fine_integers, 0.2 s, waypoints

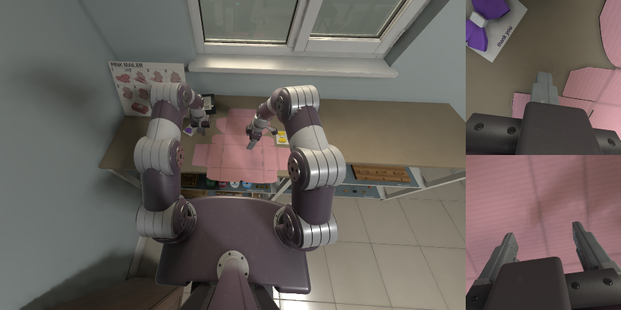R 501 -64 49, 1 21 -98, 100 0 1, 80. L 548 197 44, 1 0 -100, 0 -100 0, 0. Base. Camera 10 4 756, 49 2 -87, 5 -100 0
50054,-6407,4860,-21168,-21097,-2362,8000,54779,19747,4377,31391,54,148,0,0,0,0

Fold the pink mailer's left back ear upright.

49004,-5754,2974,-21166,-21096,-2364,8000,53835,20303,2583,31391,54,146,0,9,-6,5
